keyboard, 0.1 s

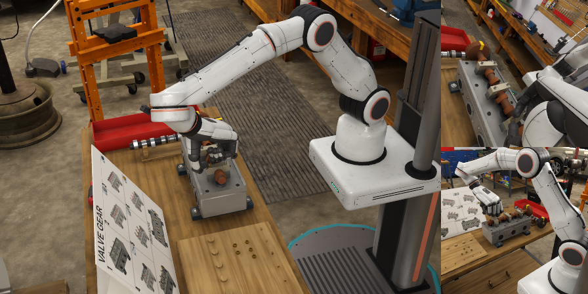R -70 806 1095, -1 100 0, 68 0 73, 2, tips 25 50 155, 26 84 157, 9 62 105, -14 57 94, -30 56 84. Base. Camera 958, -3 56 83, 100 5 0

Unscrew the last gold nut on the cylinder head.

> e11 x1
